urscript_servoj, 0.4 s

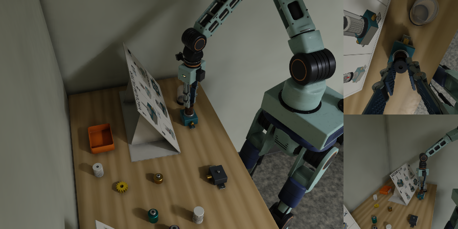R joints 105 47 65 123 -59 51 -107, 274 -319 112, 1 0 -100, -97 -24 0, 25. Torso joints 438. Camera 929 428 1001, -43 -57 -70, -80 60 1
servoj([1.8313, 0.8242, 1.1415, 2.1426, -1.0294, 0.8898, -1.8607])
rq_move(209)
set_torso([0.438])

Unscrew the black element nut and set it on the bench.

servoj([1.8911, 0.9237, 1.2456, 2.1448, -1.1250, 0.9935, -2.5272])
rq_move(255)
set_torso([0.437])
